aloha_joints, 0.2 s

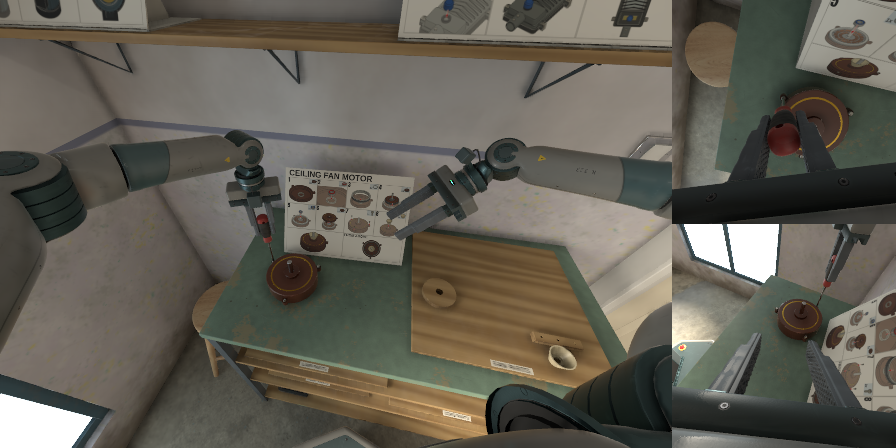R joints 86 80 -96 113 -48 51 -66, 511 -298 1150, 13 77 -62, 99 -17 0, 60. L joints 92 11 -105 71 -83 77 -125, 695 20 1045, 0 0 -100, -7 -100 0, 33. Torso joints 859. Base. Camera 133 -27 1587, 68 -21 -70, -29 -96 0
[1.604, 0.187, -1.835, 1.241, -1.454, 1.338, -2.176, 0.25, 1.508, 1.388, -1.673, 1.979, -0.835, 0.890, -1.160, 0.47, 0.859, 0.000, 0.000, 0.000]

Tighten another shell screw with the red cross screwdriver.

[1.598, 0.188, -1.824, 1.242, -1.460, 1.345, -2.504, 0.18, 1.508, 1.388, -1.673, 1.977, -0.835, 0.891, -1.160, 0.47, 0.859, 0.000, 0.000, 0.000]
